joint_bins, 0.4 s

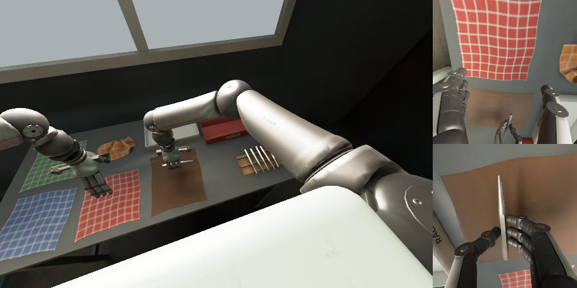R joints 85 -6 -114 66 -66 5 -9, 531 66 882, 0 0 -100, -99 11 0, 9, tips 0 -16 144, 23 11 147, 0 11 146, -23 10 146. L joints 110 54 -126 106 -67 5 -41, 498 341 986, 1 0 -100, 100 0 1, 126, tips 0 76 145, 23 -74 147, 0 -74 147, -23 -74 147. Torso joints 831. Base. Head -18 54. Camera 126 -20 1548, 56 -18 -81, -31 -95 0

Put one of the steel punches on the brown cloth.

118 109 118 96 136 135 108 0 128 128 128 128 128 128 128 128 128 128 128 128 128 128 128 128 128 128 129 255 128 128 128 128 128 128 128 128 128 128 128 128 128 128 128 128 128 128
